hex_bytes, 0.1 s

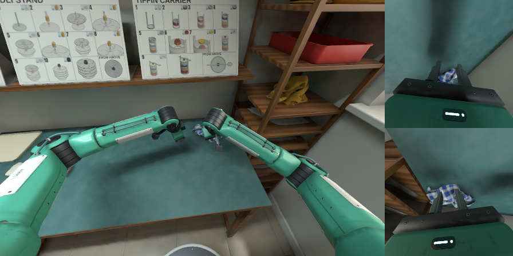R 120 508 487, 17 89 42, -95 27 -17, 31. L -66 520 511, 14 90 40, -40 -32 86, 40. Base. Head 0 42. Camera 1399, 0 67 74, 100 0 0

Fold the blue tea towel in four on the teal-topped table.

7C97B98248118208E6B717BC8428388358007C7A26800800800800800
